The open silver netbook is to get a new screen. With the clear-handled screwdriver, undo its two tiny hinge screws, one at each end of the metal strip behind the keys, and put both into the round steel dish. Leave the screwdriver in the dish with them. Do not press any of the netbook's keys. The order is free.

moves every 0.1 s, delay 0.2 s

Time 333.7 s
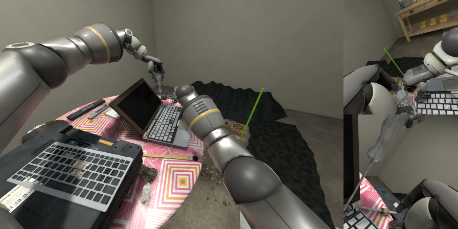C538 R503577388487590541503459591007t513525605i513553606m506537562r492534555l482533550e538559277 L484547384520595476409509460007t513476604i513449605m505462552r491464547l482465543e421516316

L499504500499480499500
L499504500500481499500
L499505499500481499500
L499505499499480499500
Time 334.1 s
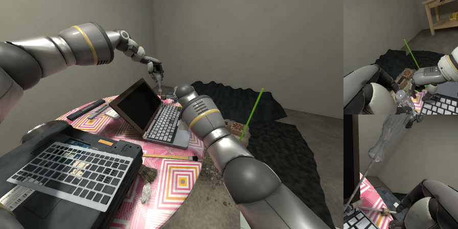C538 R503577388487590541503459591007t513525605i513553606m506537562r492534555l482533550e538559277 L484547384528594482424510435007t511475604i513449605m505462552r491464547l482465543e412514311

L499504500499480500500
L500504500499480500500
L500504499499480499500
L499504499499480499500
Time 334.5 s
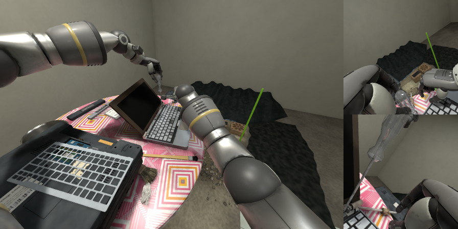C538 R503577388487590541503459591007t513525605i513553606m506537562r492534555l482533550e538559277 L483547384532594491447510416007t509475604i513449605m505462552r491464547l482465543e407510307

L499505499499480499500t507482494
L500505499499480499500
L500504499499480499500
L500504500499480499500
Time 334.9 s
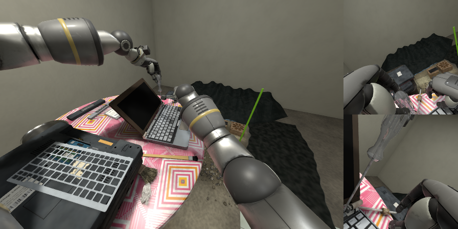C538 R503577388487590541503459591007t513525605i513553606m506537562r492534555l482533550e539559277 L483547383535594500474510404007t508475604i513449605m505462552r491464547l482465543e406505305

L500504500500480500500t509482495i503517494
L500504499500480500500
L500504499499480499500
L500504500499480499500
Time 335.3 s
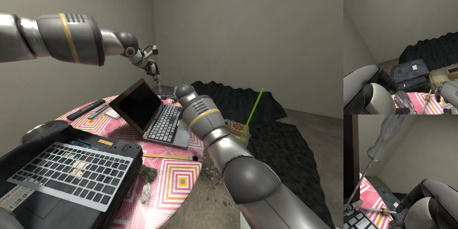C538 R503577388487590541503459591007t513525605i513553606m506537562r492534555l482533550e538559277 L483547383535593510503509400007t508475604i514449605m505462552r491464547l482465543e408501305

L500505500499480499500t510483494
L501505499499480500500
L500505499499480500500
L501505499499480499500
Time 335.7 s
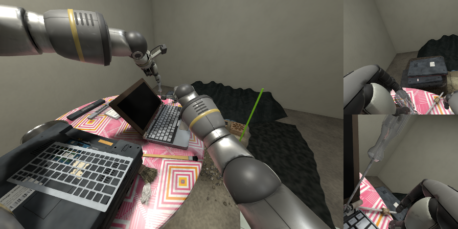C538 R503577388487590541503459591007t513525605i513553606m506537562r492534555l482533550e539559277 L483547383533593519531508405006t509474604i514448606m505462552r491464547l482465543e413498307

L500505499499479499500t511483495
L500505500499479500500
L501506500499480500500
L501506499499480499500
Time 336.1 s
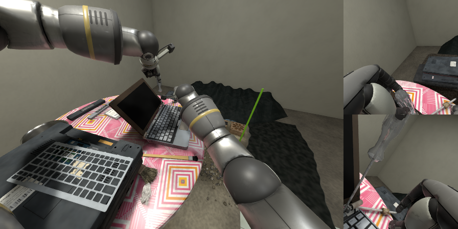C538 R503577388487590541503459591007t513525605i513553606m506537562r492534555l482533550e538559277 L483547383527592527558507419007t510474603i514448606m505462552r491464547l482465543e420495309

L500505499499480499500
L501505500499480500500
L501505500499479500500t511483494
L501505500498479499500
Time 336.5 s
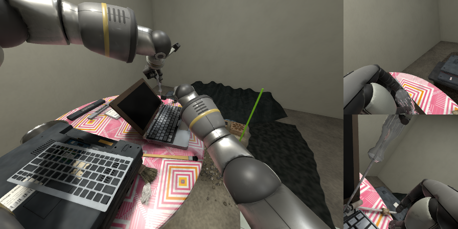C538 R503577388487590541503459591007t513525605i513553606m506537562r492534555l482533550e539559277 L483547383519592533579505439007t511475604i514448606m505462552r491464547l482465543e429493312

L501505500498480499500
L501505500499480500500
L502504500499480500500
L501504500499483499500
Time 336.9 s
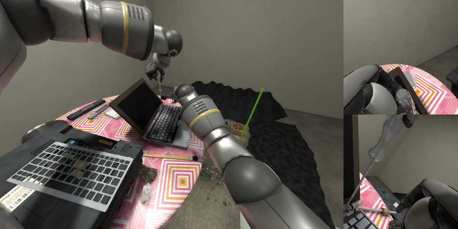C538 R503577388487590541503459591007t513525605i513553606m506537562r492534555l482533550e539559277 L483548383510593536593504465007t514475604i514448606m505462552r491464547l482465543e439493314

L500505500499490499500
hold
hold
hold
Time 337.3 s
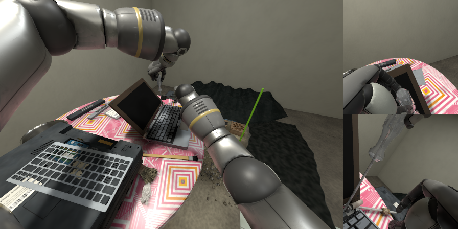C538 R503577388487590541503459591007t513525605i513553606m506537562r492534555l482533550e539559277 L483548383504593537599503483007t514475604i514448606m505462552r491464547l482465543e442499317

Le496512503
hold
hold
hold
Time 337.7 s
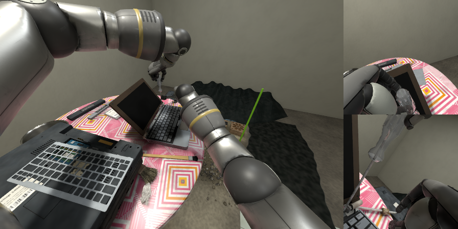C538 R503577388487590541503459591007t513525605i513553606m506537562r492534555l482533550e538559277 L483548383504593537599503483007t514475604i514448606m505462552r491464547l482465543e441501317

hold
hold
hold
hold
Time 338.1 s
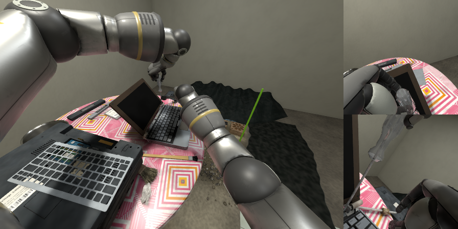C538 R503578388487590541503459591007t513525605i513553606m506537562r492534555l482533550e538559277 L483548383504593537599503483007t514475604i514448606m505462552r491464547l482465543e441502317

hold
hold
hold
hold
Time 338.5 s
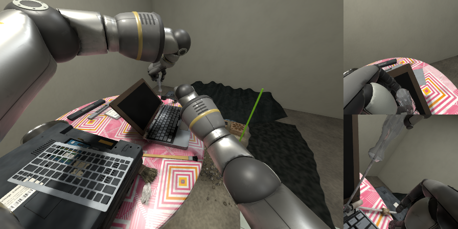C538 R503578388487590541503459591007t513525605i513553606m506537562r492534555l482533550e538559277 L483548383504593537599503483007t514475604i514448606m505462552r491464547l482465543e441502317

L500504500500500500500
L499504499501500499500
L498503497502501499500
L498503498501508499500
